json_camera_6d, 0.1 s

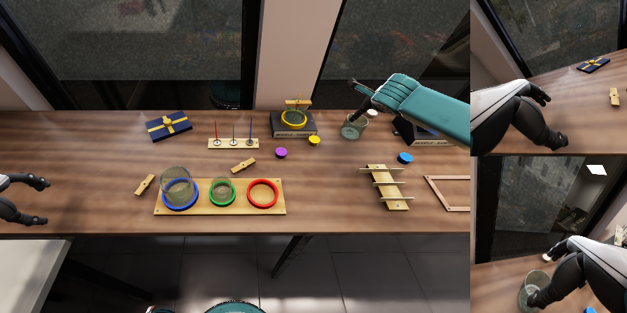R 402 -146 673, -7 30 95, 77 -59 24, 85, tips 15 -3 124, 21 97 125, 4 97 125. L -426 100 470, 26 40 88, 41 77 -48, 73, tips 15 -3 124, 21 -91 126, 4 -91 125. Base. Head 0 51. Camera 1392, 0 -63 -78
{"right": {"position": [0.402, -0.146, 0.673], "rotation": [-0.632, -0.751, 0.191, 0.772, -0.589, 0.241], "gripper": 0.085, "thumb": [0.015, -0.003, 0.124], "index": [0.021, 0.097, 0.125], "middle": [0.004, 0.097, 0.125]}, "left": {"position": [-0.426, 0.100, 0.470], "rotation": [0.872, -0.489, -0.038, 0.412, 0.773, -0.482], "gripper": 0.073, "thumb": [0.015, -0.003, 0.124], "index": [0.021, -0.091, 0.126], "middle": [0.004, -0.091, 0.125]}, "base": [0.000, 0.000, 0.000], "head": [0.000, 0.892]}

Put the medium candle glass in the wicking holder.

{"right": {"position": [0.401, -0.143, 0.676], "rotation": [-0.633, -0.750, 0.192, 0.771, -0.589, 0.240], "gripper": 0.085, "thumb": [0.015, -0.003, 0.124], "index": [0.021, 0.096, 0.125], "middle": [0.004, 0.097, 0.125]}, "left": {"position": [-0.426, 0.100, 0.470], "rotation": [0.872, -0.489, -0.038, 0.412, 0.773, -0.482], "gripper": 0.074, "thumb": [0.015, -0.002, 0.125], "index": [0.021, -0.090, 0.125], "middle": [0.004, -0.091, 0.125]}, "base": [0.000, 0.000, 0.000], "head": [-0.001, 0.891]}
